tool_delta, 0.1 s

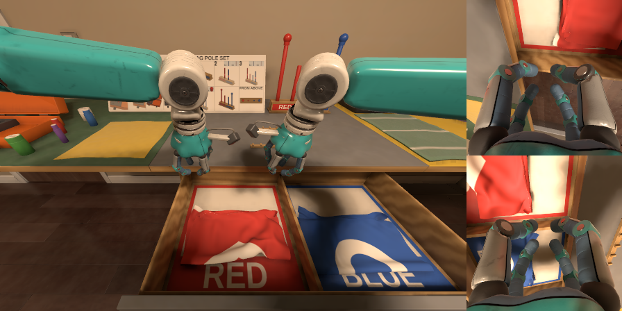R 114 258 306, -10 98 20, 71 -6 70, 25, tips 0 -20 123, 20 0 123, 0 19 123, -19 0 123. L -97 256 304, -11 97 21, 69 22 -69, 26, tips 0 20 123, 20 0 123, 0 -20 123, -20 0 123. Base. Head 0 36. Camera 1140, 0 59 81, 100 0 0

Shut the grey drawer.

R504501482500500500501t500500500i500500500m500501500r500500500 L501496482500500500501i500500500m500500500r499500500 B500500500
